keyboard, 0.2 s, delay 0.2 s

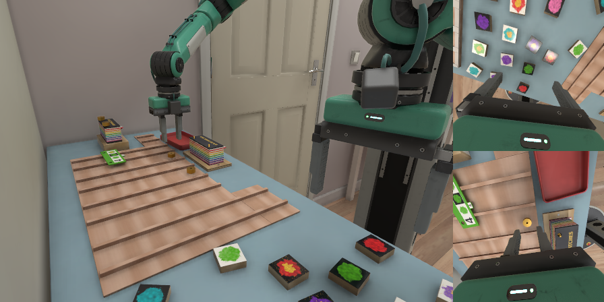R -166 236 769, -1 100 1, 84 1 55, 35. L 169 167 283, 0 100 0, -71 0 70, 110. Base. Camera 304, 0 34 94, 100 0 0

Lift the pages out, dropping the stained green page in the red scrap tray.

R> d41 f2 s8
